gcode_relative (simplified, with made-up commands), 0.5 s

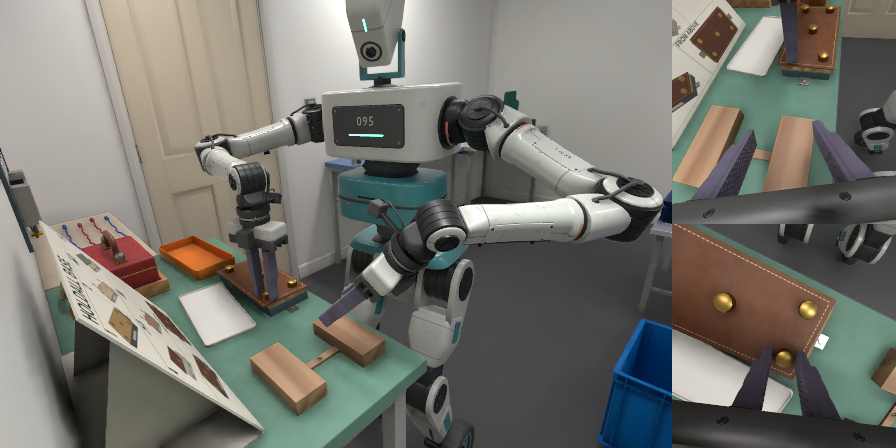R 436 -87 866, 0 1 -100, -13 99 1, 31. L 433 126 902, 12 -70 -71, -99 -17 0, 76. Base. Camera 874 517 1281, -71 -62 -34, -63 77 -7

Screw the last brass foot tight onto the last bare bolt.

T1 G91 G1 X0.0 Y0.0 Z0.0 A0.1 B-0.1 C44.2 S15.3
